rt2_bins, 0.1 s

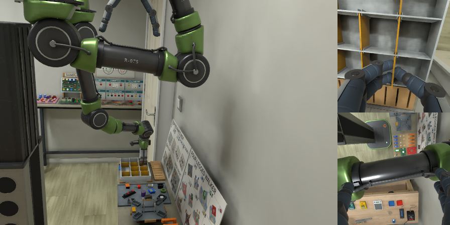R 274 -202 1619, 0 0 -100, 100 0 0, 126, tips 0 -75 146, 12 74 147, -12 74 147. L 412 486 845, 0 -9 -100, -1 100 -9, 0, tips 0 7 144, 12 -6 145, -12 -6 146. Base. Camera 235 -981 1625, 20 93 -30, 98 -18 8

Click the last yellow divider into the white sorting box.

0 128 128 128 128 128 128 0 128 128 128 128 128 128 128 128 128 128 128 125 128 128 128 255 128 128 128 128 128 128 128 128 128 128 128 128
